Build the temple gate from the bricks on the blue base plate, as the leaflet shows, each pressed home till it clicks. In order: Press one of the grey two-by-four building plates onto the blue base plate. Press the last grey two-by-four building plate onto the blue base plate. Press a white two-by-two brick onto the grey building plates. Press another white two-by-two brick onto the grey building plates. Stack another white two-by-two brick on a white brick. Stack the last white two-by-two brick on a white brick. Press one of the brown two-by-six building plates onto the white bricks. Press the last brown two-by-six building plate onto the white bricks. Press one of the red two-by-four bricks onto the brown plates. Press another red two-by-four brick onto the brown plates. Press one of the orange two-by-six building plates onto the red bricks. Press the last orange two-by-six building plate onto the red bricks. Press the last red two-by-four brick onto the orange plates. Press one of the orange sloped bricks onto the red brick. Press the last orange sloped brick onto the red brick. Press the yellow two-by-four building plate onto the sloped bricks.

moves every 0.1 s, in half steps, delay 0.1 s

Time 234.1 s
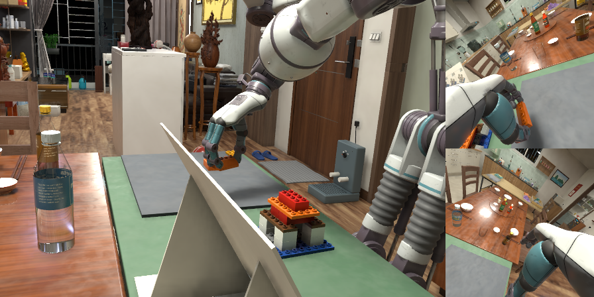C515 R473474570500600501402501481119t521486652i530630654m506630655e531474671 L504576507498600498575502566055t522479653i534402655m509406654e557474427

L529490444503558500500e574448413
L529488444503558500500e580448416
L529488444501558499500e588454421
L529488444501558499500e605472421
L526486444503558500500e611476427
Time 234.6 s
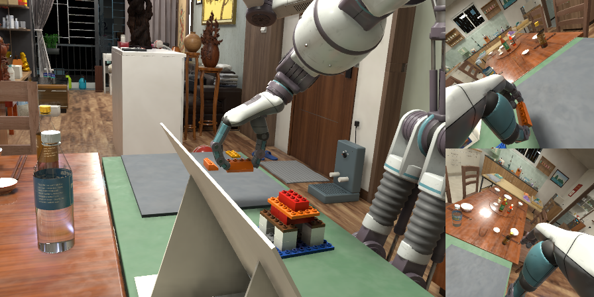C515 R473475570500600501402501481119t521486652i530630654m506630655e531474671 L512573493499600499598501519055t522479653i534402655m509406654e576460405

L529490441503558500500e609480434
L526488441503558500500e604480446
L527492442501558499500e595482457
L523488446501554499500e571468469
L522490451501550499500e543454480
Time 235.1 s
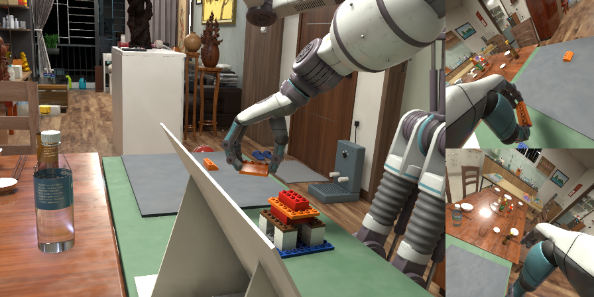C515 R473474569500600501402500481119t521486652i530630654m506630655e531474671 L520570479499600500594501467055t522479653i534402655m509406654e603455390

L517494461501540499500e518452490
L507494470501528499500e503458497
L504496479503520497500e491460503
L507498482503518497500e482456507
L507498482500518497500e476450510
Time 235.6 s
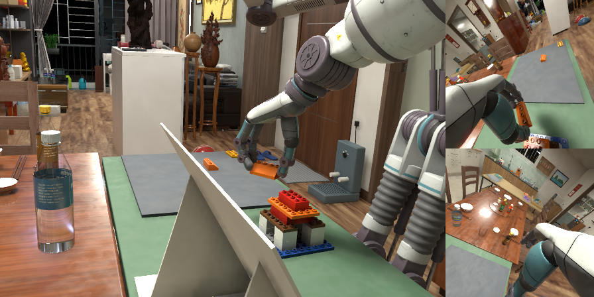C515 R473474570500600501402501481119t521486652i530630654m506630655e531474671 L524568470499600501578502437055t522479653i534402655m509406654e609445387

L507498482499516499500e476454510
L507496482499516499500e487468507
L509498483499518499500e500486500
L506496483500518500500
L510500482500518497500
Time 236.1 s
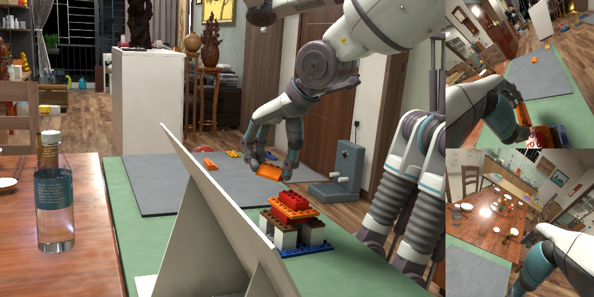C515 R473474570500600501402500481119t521486652i530630654m506630655e531474671 L526567465499600501567502426055t522479653i534402655m509406654e606436389

L510496482501518499500
L509496483500518500500
L510498482500518500500
L514500469500524500500e542540489
L526506452500530500500e555546488
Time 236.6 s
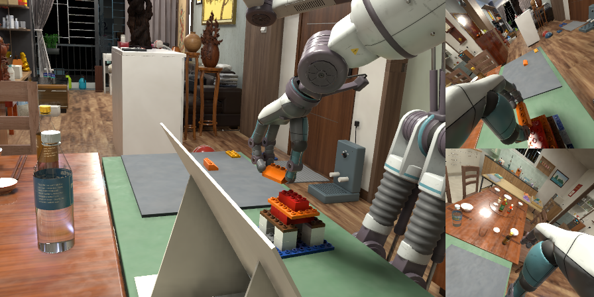C515 R473474569500600501402501481119t521486652i530630654m506630655e531474671 L529566461500600502554501416055t522479653i534402655m509406654e615444385

L527516454500526500500
L517526469
L506528486501504499500
L500520497
L497508500499500499500
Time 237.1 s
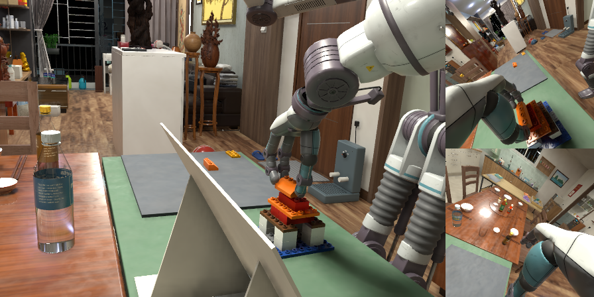C515 R473474569500600501402500481119t521486652i530630654m506630655e531474671 L534571452500600502539502408055t522479653i534402655m509406654e622452384

hold
hold
hold
L501498501
L499496501500500503500
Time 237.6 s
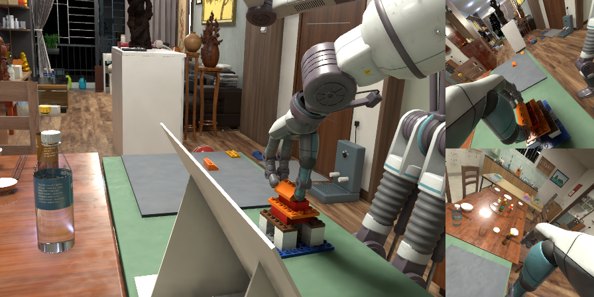C515 R473474570500600501402501481119t521486652i530630654m506630655e531474671 L534572452501600502539501408055t522479653i534402655m509406654e621453384

L500498500500500506500
L500500500500498511500
L503502500500496514500
L503500500500496514500
L503500500500498508500
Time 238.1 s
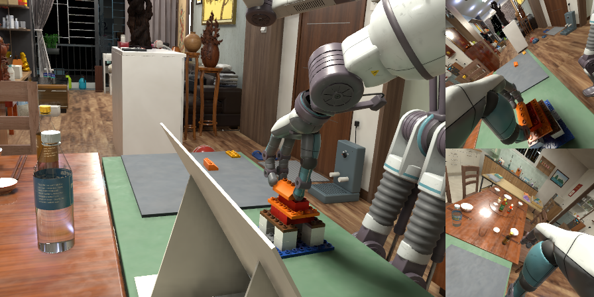C515 R473474570500600501402501481119t521486652i530630654m506630655e531474671 L533571452494600501540504409055t522479653i534402655m509406654e625453383

hold
L500502500
hold
hold
hold
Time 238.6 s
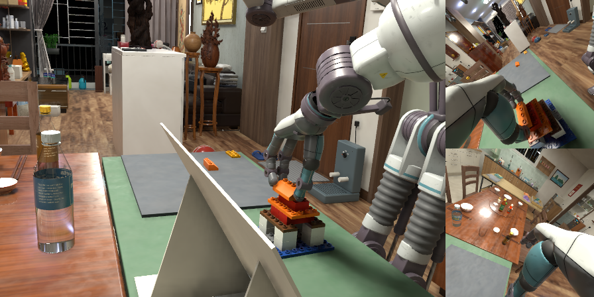C515 R473475570500600501402501481119t521486652i530630654m506630655e531474671 L533572452490600501541505409055t522479653i534402655m509406654e627453383

L500500500
L499502501
L499504501
L499506499
L499506499t502474495i497517497m500509498
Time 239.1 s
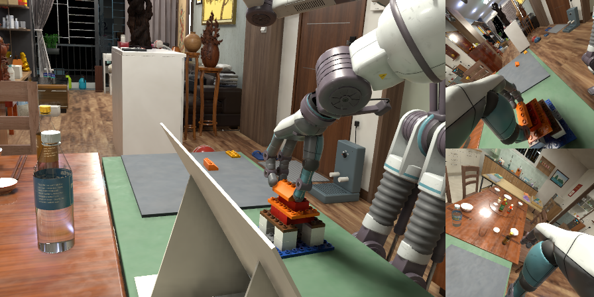C515 R473474570500600501402501481119t521486652i530630654m506630655e531474671 L533572452490600501541505409055t522479653i534402655m509406654e627453383

L500508500
L500510500
hold
L500510500
hold
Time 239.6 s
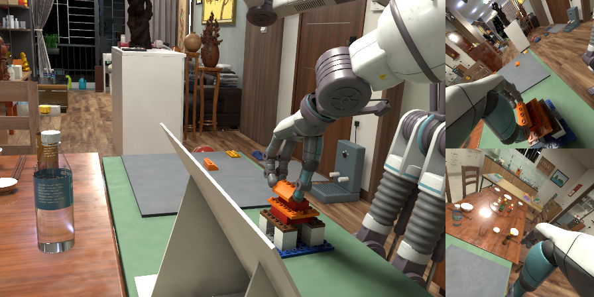C515 R473474570500600501402501481119t521486652i530630654m506630655e531474671 L533572452490600501541505409055t522479653i533402655m509406654e626454383

hold
L501502499
L501496499500500503500
L501496499499500507500
L503498500497502511500
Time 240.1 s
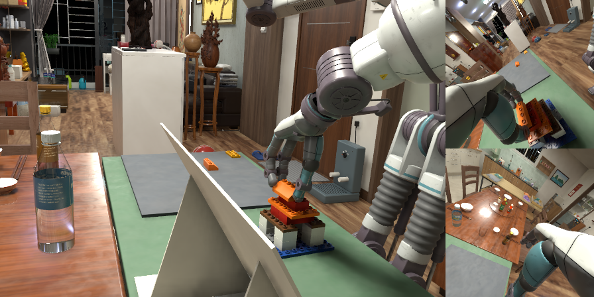C515 R473475570500600501402501481119t521486652i530630654m506630655e531474671 L533572452489599501541506409055t521479653i533402655m509405654e627454383

L504498501499502510500
L501500501
hold
hold
hold
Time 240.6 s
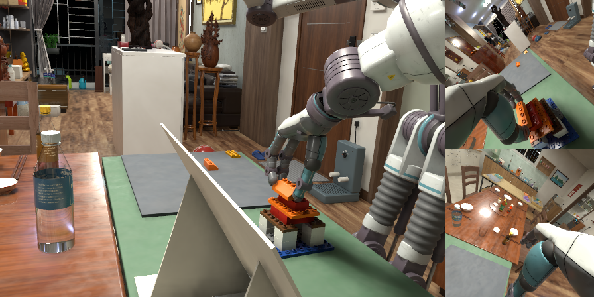C515 R473474570500600501402500481119t521486652i530630654m506630655e531474671 L533572452484599500540507409055t521479653i533402655m509405654e630454383

hold
L503500500499498499500
L501502499499498496500
L500504500
L499506501e500508500
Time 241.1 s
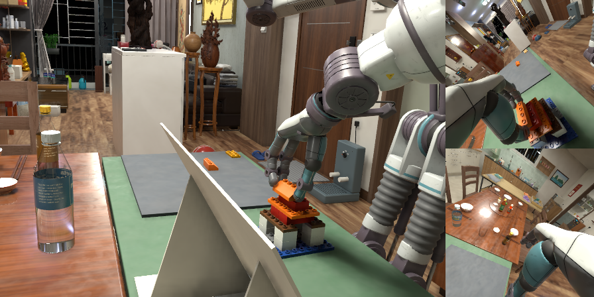C515 R473474570500600501402500481119t521486652i530630654m506630655e531474671 L534572452485599500541506409055t521479653i533402655m509405654e629454383

L500506500
L501508499
L500508500
L500510500
hold
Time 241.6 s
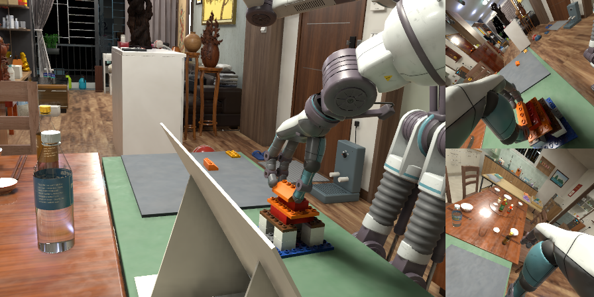C515 R473474570500600501402500481119t521486652i530630654m506630655e531474671 L533573452486599500541506409055t521479653i533402655m509406654e629455383

hold
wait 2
L501506499t502481497i499512499m501507499
L501504499t501493500i500504500m500502500
Lt500501500i500499500m500499500
L500500500
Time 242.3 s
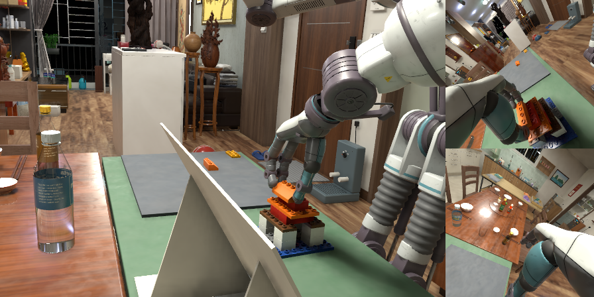C515 R473474570500600501402501481119t521486652i530630654m506630655e531474671 L533573452486599500541506409057t521480653i534401655m509405655e629455383

L500490500t500501500m500499500
L500478500i499500500m500498500
L499466501t500503500i500498500m500496500
L499464507500500497500t500506500i500495500m500494500
L493474524501500490500t500505500i501497500
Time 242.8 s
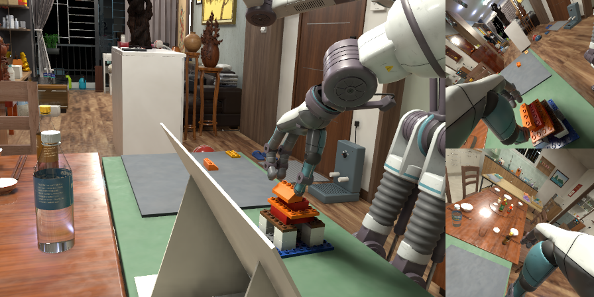C515 R473474570500600501402500481119t521486652i530630654m506630655e531474671 L533568452486599500541506409062t521483653i533398655m508402655e631454382

L483488542500500483500i500499500
L477498551500500480500i500502500e426490514
L480504545500500483500i500502500e431492515
L487506530501500490500
L499512513m501499500
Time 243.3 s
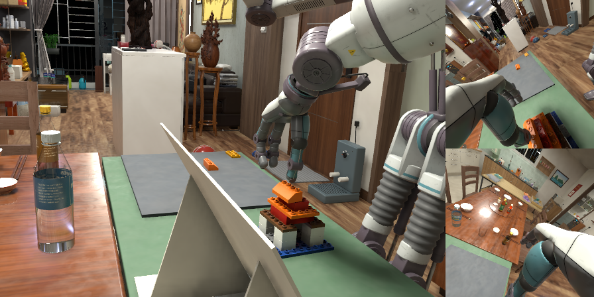C515 R472474570500600501402501481119t521486652i530630654m506630655e531474671 L529566462499600500542500409068t521487653i533397655m508398655e619451385

L501512501
L501514499500500500500
L500516500
L500516500t500499500
L500520500
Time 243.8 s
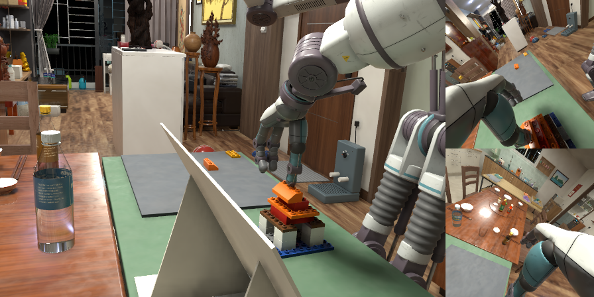C515 R473474570500600501402500481119t521486652i530630654m506630655e531474671 L530568463500600500542500409069t522487653i533398655m509398654e615452386

L501524499
hold
Lt499497501
L501510499
L501500499t499497501
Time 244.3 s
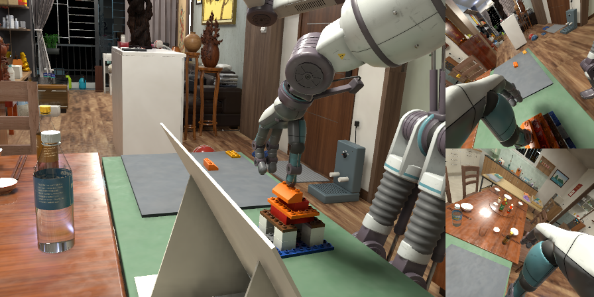C515 R473475570500600501402501481119t521486652i530630654m506630655e531474671 L530569463502600497542497409069t522487653i533398655m509398654e614452386

L501498499
hold
hold
hold
L499492501
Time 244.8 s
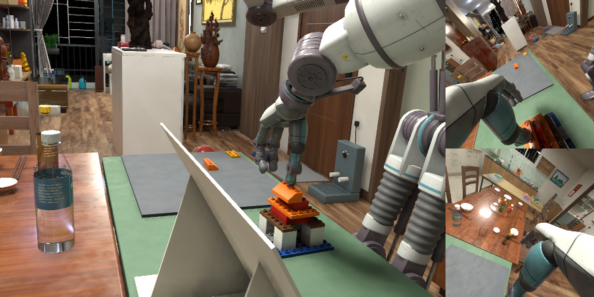C515 R473474570500600501402500481119t521486652i530630654m506630655e531474671 L530568463500600499541499409068t521486654i533398655m509398654e616453385

L497482503t499499499
L493474518t500500499e491484503
L486474540t500501500
L477486568500502500500
L471504587500504500500e418498528
